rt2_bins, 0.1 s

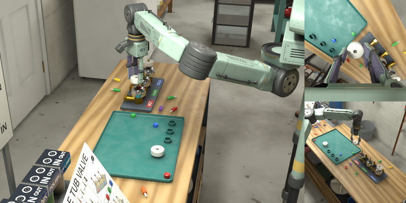R 738 25 173, 0 0 -100, 78 -62 0, 43. Camera 205 1430 869, 28 -84 -47, -95 -32 1

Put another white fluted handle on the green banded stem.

0 132 109 129 128 128 128 183
